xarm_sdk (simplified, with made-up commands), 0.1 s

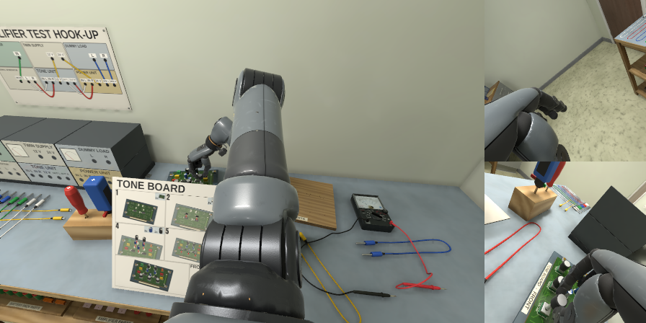R 309 -723 74, 2 1 -100, 99 13 3, 5, tips 17 30 123, 25 60 125, 6 45 63, -14 43 56. L 556 241 384, 0 0 -100, -100 0 0, 96, tips 17 13 122, 29 -106 123, 6 -107 125, -18 -107 121. Base. Head -83 35. Camera 61 -88 607, 10 -81 -58, -99 -12 0
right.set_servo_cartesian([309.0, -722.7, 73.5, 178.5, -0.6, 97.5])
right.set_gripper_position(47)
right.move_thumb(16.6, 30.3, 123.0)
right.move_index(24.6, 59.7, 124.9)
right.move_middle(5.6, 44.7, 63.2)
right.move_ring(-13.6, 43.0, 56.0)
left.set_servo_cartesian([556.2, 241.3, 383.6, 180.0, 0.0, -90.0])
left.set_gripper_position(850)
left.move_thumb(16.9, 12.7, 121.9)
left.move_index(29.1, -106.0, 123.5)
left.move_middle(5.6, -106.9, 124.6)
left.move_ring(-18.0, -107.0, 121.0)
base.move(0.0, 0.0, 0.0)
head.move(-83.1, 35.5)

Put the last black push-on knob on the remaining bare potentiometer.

right.set_servo_cartesian([308.9, -722.7, 74.0, 178.3, -0.4, 97.5])
right.set_gripper_position(0)
right.move_thumb(19.5, 40.5, 120.1)
right.move_index(23.6, 49.3, 121.5)
right.move_middle(5.6, 44.8, 63.1)
right.move_ring(-13.5, 43.0, 55.9)
left.set_servo_cartesian([556.0, 241.7, 383.7, 180.0, 0.0, -90.0])
head.move(-82.9, 35.5)
